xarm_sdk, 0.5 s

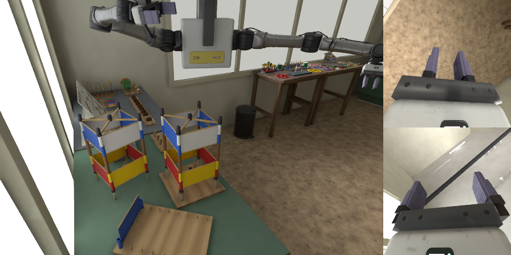R 578 -213 668, 53 85 0, -82 52 24, 94. L 394 808 322, 39 -26 -88, -55 -84 1, 32. Camera 1408 -171 676, -87 5 -48, 6 100 -1
right.set_servo_cartesian([578.1, -212.8, 667.7, 89.2, 76.4, 147.0])
right.set_gripper_position(850)
left.set_servo_cartesian([394.3, 808.1, 322.4, 179.6, -28.0, -33.0])
left.set_gripper_position(291)

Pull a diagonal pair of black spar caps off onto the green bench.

right.set_servo_cartesian([685.2, -254.9, 666.8, 90.4, 22.4, 117.3])
left.set_servo_cartesian([394.3, 808.1, 322.3, 179.6, -28.1, -33.0])
